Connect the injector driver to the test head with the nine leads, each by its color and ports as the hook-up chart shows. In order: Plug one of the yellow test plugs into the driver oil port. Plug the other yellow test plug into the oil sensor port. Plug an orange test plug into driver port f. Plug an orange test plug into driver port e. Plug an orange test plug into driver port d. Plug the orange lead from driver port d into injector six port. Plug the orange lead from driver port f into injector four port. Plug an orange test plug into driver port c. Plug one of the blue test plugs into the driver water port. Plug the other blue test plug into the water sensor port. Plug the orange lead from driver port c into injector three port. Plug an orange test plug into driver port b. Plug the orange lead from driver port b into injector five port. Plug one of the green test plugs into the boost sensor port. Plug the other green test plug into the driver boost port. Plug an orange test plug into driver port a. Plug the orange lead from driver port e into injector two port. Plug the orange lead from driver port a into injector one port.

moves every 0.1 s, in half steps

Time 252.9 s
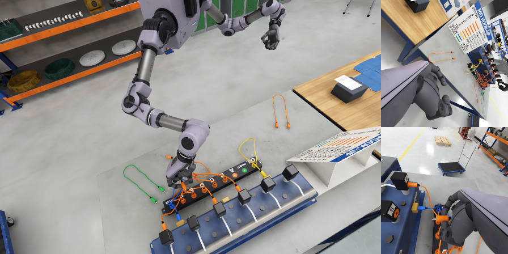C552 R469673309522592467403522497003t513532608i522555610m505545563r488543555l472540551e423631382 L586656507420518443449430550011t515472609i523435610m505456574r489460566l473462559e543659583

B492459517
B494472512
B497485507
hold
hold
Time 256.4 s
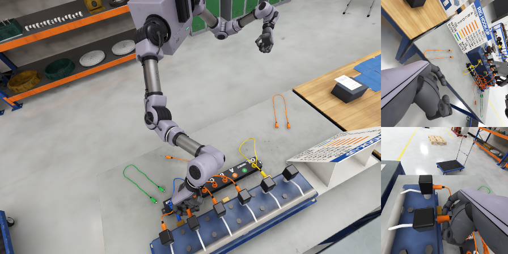C552 R474678288519590460403524508001t510534608i522555609m505545563r488543556l472540551e445642373 L578655502422518440447430548011t515472609i523435610m505456574r489460566l473462559e532659575

R510496483503516501500t506515493i499485490
R511496480501516502500t507516492i499483489
R511496480t508518491i498481487
R512494482500504500500t509518491i498480486
Rt510518491
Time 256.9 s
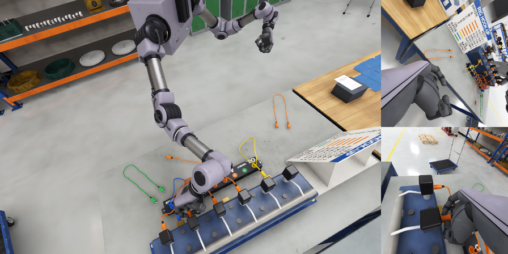C552 R475679286514591461404522518000t508537607i522555609m505545563r488543555l472540551e457639373 L578656502422518440448430548011t515472609i523435610m505456574r489460566l473462559e532659575

R508494488i498479485
Ri498480485
hold
hold
R500496496495484498500t505509496i499489494
R496498502494470496500t500499500i500499500
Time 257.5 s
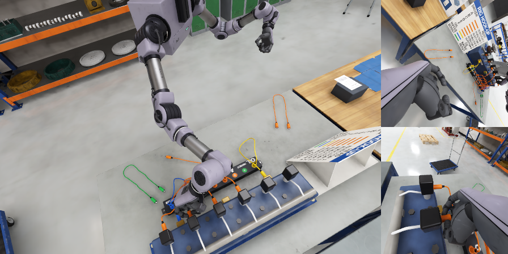C552 R475679286516590460404523514000t508537607i522556610m505545563r488543555l472540551e454640373 L578655502422518440447430548011t515472609i523435610m505456574r489460566l473462559e532659575

R495500504497474497500i500500499
R498500505i500501500
Rt500501499i500501500
R498500505t500500499i500501500
Rt500495500i500505499m500500501r500500501
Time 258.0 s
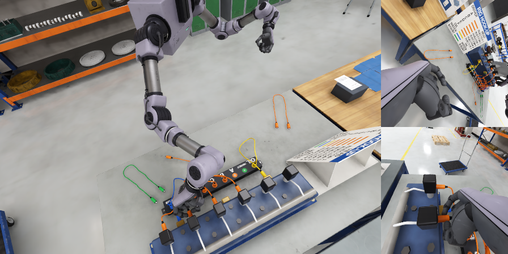C552 R475678287521589461403524502003t508534607i522558610m505545563r488543555l472540551e445642373 L578655501422518440447430548011t515472609i523435610m505456574r489460566l473462559e532659575

Rt504491501i501510499m500499505r500498505l500499504
Rt507491501i501508500m500500506r500497506
Rt506496501i500504500m500500506r500497507l500499504
R498496501t504501500m500500506r500499506l500499504
R494476502t501502500m500499505l500499504
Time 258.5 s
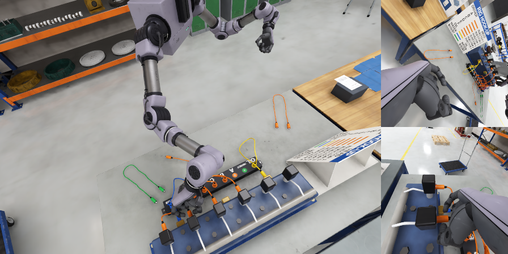C552 R474678287521589461403524502015t515526608i523566609m505545570r489539563l473539555e444642373 L578655501422518440447430548011t515472609i523435610m505456574r489460566l473462559e532659575

R487452505498498501500t501501500m500499504l500499504
R482438514492490507500
R481442527484478515500l500499501
R491478536477462522500
R501514539474450528500
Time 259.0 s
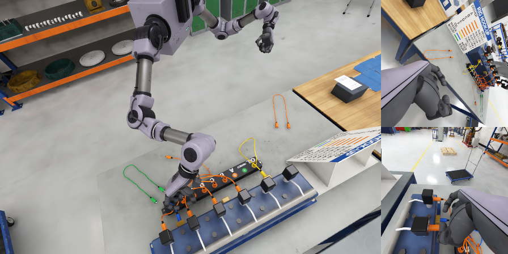C552 R471666292519587454402514485013t515527608i523566609m505544574r489540565l473538559e427637372 L578655501422518440447430548011t515472609i523435610m505456574r489460566l473462559e532659575

R506530536478452526500r500500501
R506524530486464519500
R504512516493480509500
hold
hold
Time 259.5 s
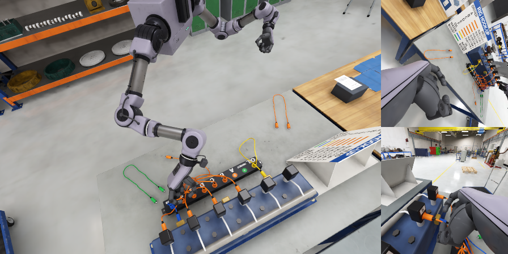C552 R472671298520584449409496458013t515527608i523566609m505544574r489540566l473537559e415638375 L578655501422518440447430548011t515472609i523435610m505456574r489460566l473462559e532659575

hold
R500500500500500500500 B500500499
B496496489
B490489472
B485483457
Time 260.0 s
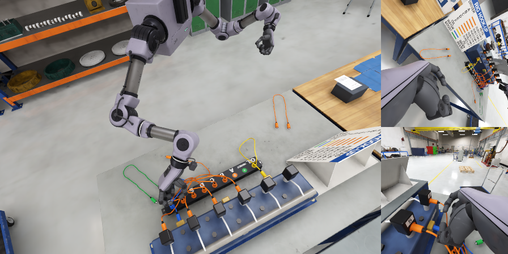C552 R458671296517584448407497463013t515527608i523566609m505544574r489540566l473537559e408638376 L575655493419518445450430551011t515472609i523435610m505456574r489460566l473462559e533659571

B484482453
B486485460
B492491476
hold
hold
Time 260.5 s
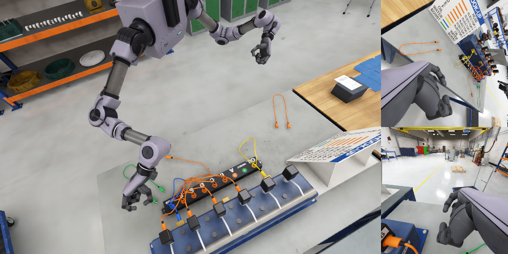C552 R431671293512584446404497472013t515527608i523566609m505544574r489540566l473537559e386637378 L567655478414518453455430555011t515472609i523435610m505456574r489460566l473462559e533659558

hold
hold
hold
hold
hold
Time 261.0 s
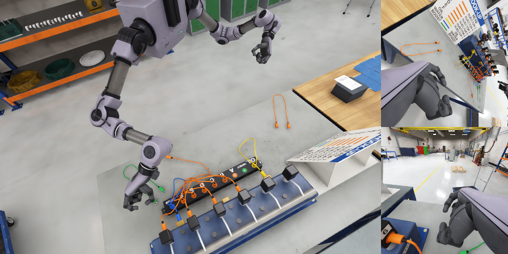C552 R432671293512584446404496472013t515527608i523566609m505544574r489540566l473537559e387638378 L567655478414518453455430555011t515472609i523435610m505456574r489460566l473462559e533659559

hold
R500514522498494505500
R500532548496486510500
R497558568496478512500
R497574577499474509500
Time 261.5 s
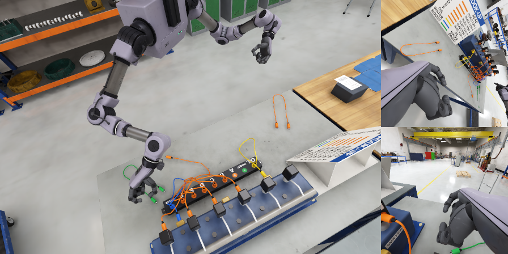C552 R431680304513583446408489461013t515527608i523566609m505544574r489540566l473537559e381639383 L567655478414518453455430555011t515472609i523435610m505456574r489460566l473462559e533659559

R498586576503474503500
R498590570507476495500
R497592566509476490500
R496590564512478487500
R496582560512482487500
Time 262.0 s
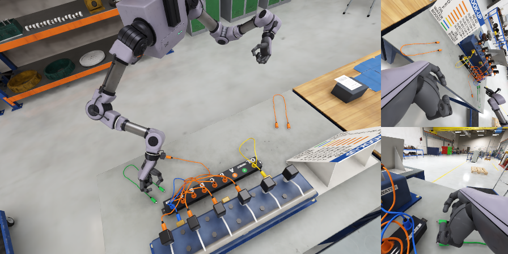C552 R431703323528585456418498442013t515527608i523566609m505544574r489540566l473537559e371645398 L567655478414518453455430555011t515472609i523435610m505456574r489460566l473462559e533659559

R497572555512486487500
R497552540511490489500
R496536528507492491500
R497520514
R499512509503498497500
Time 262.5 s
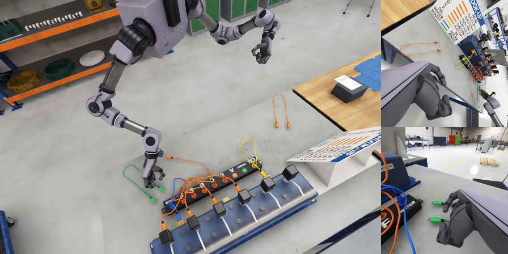C552 R431714331538585463423507437013t515527608i523566609m505544574r489540566l473537559e367647407 L567655478414518453455430555011t515472609i523435610m505456574r489460566l473462559e533659559

hold
R500500500
hold
hold
R503518481
R507536465
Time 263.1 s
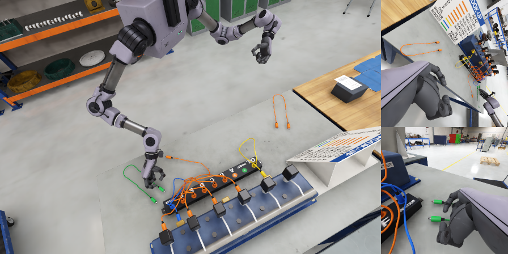C552 R431716330538585464423508437013t515527608i523566609m505544574r489540566l473537559e368649407 L567655478414518453455430555011t515472609i523435610m505456574r489460566l473462559e533659559

R508536471
R505530485
R500522496
R500516500
R500510500
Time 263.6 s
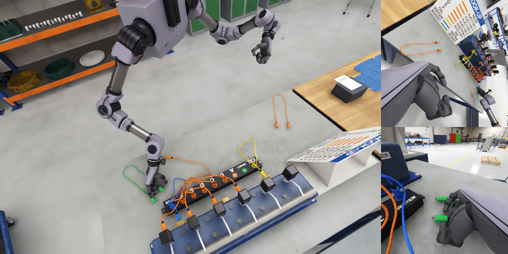C552 R432723326538585464423508437013t515527608i523566609m505544574r489540566l473537559e374656410 L567655478414518453455430555011t515472609i523435610m505456574r489460566l473462559e533659559

R500506500
hold
Rl500500501
hold
Rt500501500i500499500
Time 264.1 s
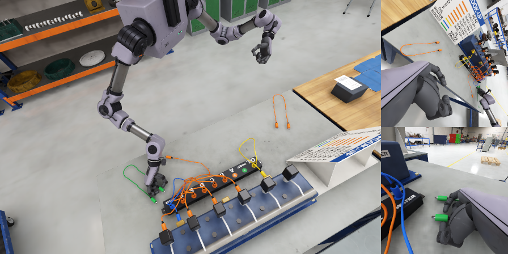C552 R432724326538585465423508437013t516527608i523566609m505544574r489540566l473537559e374656410 L567655478414518453455430555011t515472609i523435610m505456574r489460566l473462559e533659559

Rt500504500i500496500
Ri500496500
Rt500504500i500496500
Ri500496500
Ri500496500
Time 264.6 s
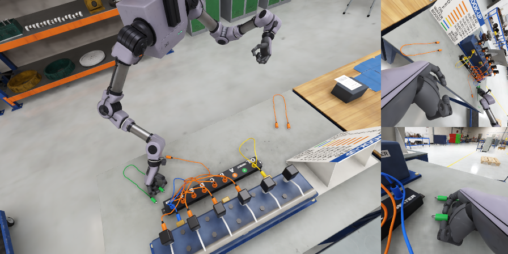C552 R432724326538586465423508437006t516531608i522561609m505544574r489540566l473537559e374656410 L567655478414518453455430555011t515472609i523435610m505456574r489460566l473462559e533659559

Rt500502500i500496500
Rt500503500i500496500
Rt500503499i500496498r500500499l500501500
Rt501512495i499489493m500500497r500500497l500501498
Rt502519490i498482488l500500497
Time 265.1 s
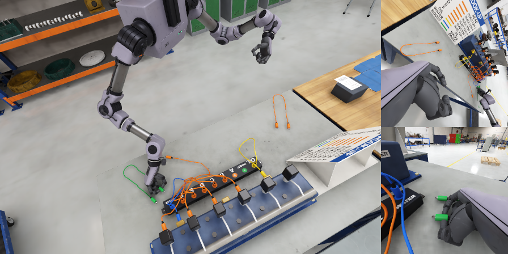C552 R432724326538585464423508437003t516533608i522557609m505544574r489540565l473538559e374656410 L567655478414518453455430555011t515472609i523435610m505456574r489460566l473462559e533659559

Rt503521489i499481487m500500497r500500497l500500497
Rm500500497r500500497
Ri499482489m500500497r500500497l500500498
Rm500500497r500500497l500500498
Rm500500497r500500497l500500498
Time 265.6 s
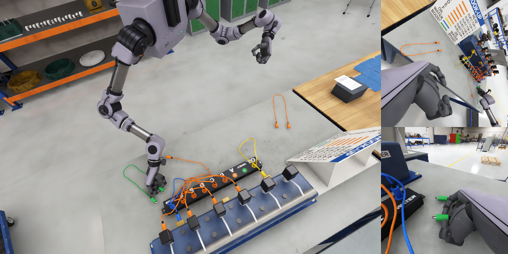C552 R432724326538585464423508437001t514534607i522556608m505544568r489540560l473538555e374656410 L567655478414518453455430555011t515472609i523435610m505456574r489460566l473462559e533659559

hold
R498498501i499482488m500500497r500501497l500501498
R494476500
R492446501498502501500t505518491i499483490m500500497l500501498
R503414501496506500500t504514494i499487493m500500497r500501499l500501498
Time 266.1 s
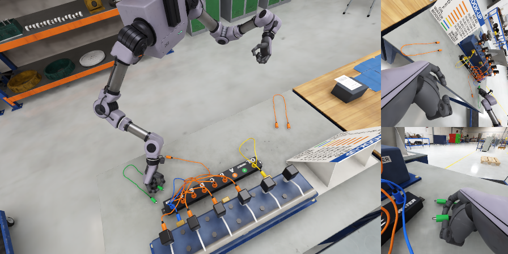C552 R431718326538585464423508437001t513534608i522556609m505544564r488541557l473539552e370651407 L567655479414518453455430555011t515472609i523435610m505456574r489460566l473462559e533659559

R523396504494512496500t504509497i499491496r500501499
R552398501489526489500t504511496i499490495m500501499r500501499l500501499
R578406494486538482500t504512495i499489494r500502499l500501499
R597420495490542476500t504513494i499489493
R605430498498538473500i499488493r500501500
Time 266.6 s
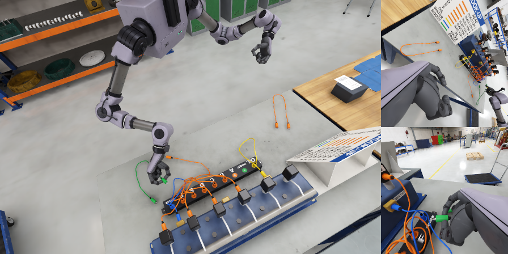C552 R445693325537577447411513457002t513534609i522556609m505545562r488543555l472540550e380656402 L567655479414518453455430555011t515472609i523435610m505456574r489460566l473462559e533659559

R608434500503530471500t504514493
R608440500508520471500t504513494
R611450496515514474500i499489493
R617460489521510477500t504511495i499491495
R622476481526506479500t504509496
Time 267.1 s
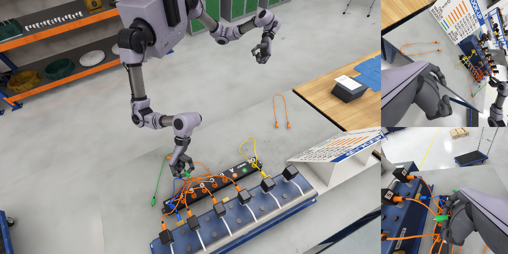C552 R475678325545573448411539478002t513534608i522556609m505545562r488543556l472540550e419669401 L567655478414518453455430555011t515472609i523435610m505456574r489460566l473462559e533659559

R618496476532502483500t504508496i500493496
R607528476539502489500t503507497i499494497
R592556478540504492500t503509496i499493496
R562576483532504498500t503511495i499491495
R530582488518502501500t503512495i499489494l500500501
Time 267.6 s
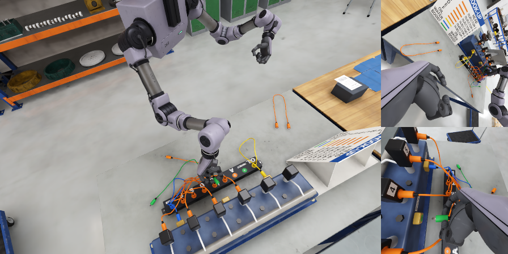C552 R502688320551581471414552496002t513533608i522556609m505545562r488543556l472540550e450660395 L567655478414518453455430555011t515472609i523435610m505456574r489460566l473462559e533659559

R509572490t504513494i499488493
R501550491t504514493i499487492
R499528492497500499500
R498514496t504512495i499489494
R499508498t504508497i500493497l500500499
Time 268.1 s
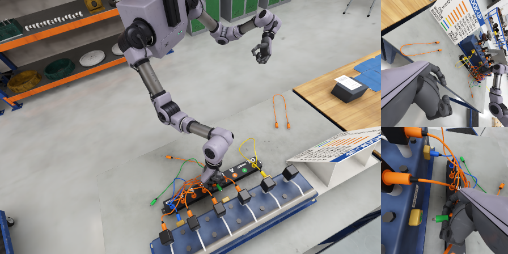C552 R503699318550582473414551497002t513534608i522556609m505545562r488543556l472540551e452659395 L567655478414518453455430555011t515472609i523435610m505456574r489460566l473462559e533659559

Rt504507497i500494497
hold
Rt503507497
hold
hold
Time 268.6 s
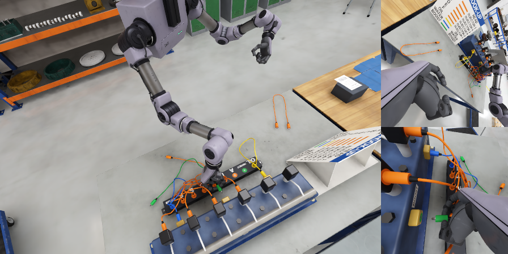C552 R503700318550582473414551497003t514533609i522556610m505545562r488543556l472540550e452659395 L567655478414518453455430555011t515472609i523435610m505456574r489460566l473462559e533659559

R503500492499504498500
R507498484497506499500
R509496479497506499500
R509496479497506499500
R506498483
